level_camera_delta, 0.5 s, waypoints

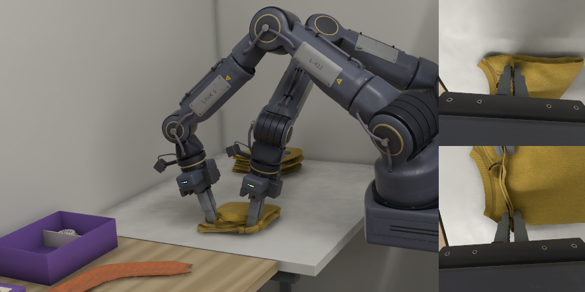R 47 557 1572, -23 97 12, 47 0 88, 6. L -46 554 1622, 28 96 -3, 47 -11 88, 3. Base. Camera 1362, -1 23 97, 100 5 0

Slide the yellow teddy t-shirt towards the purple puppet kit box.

R497500495500500501519 L501500501500500500497
